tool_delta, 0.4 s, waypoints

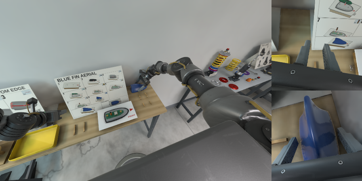R 17 607 585, -65 72 -24, -34 0 94, 89. L -441 483 259, -8 74 66, 99 0 12, 28. Base. Camera 629, 0 75 66, 100 0 0

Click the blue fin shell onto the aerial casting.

R500501499500500500476 B500500500
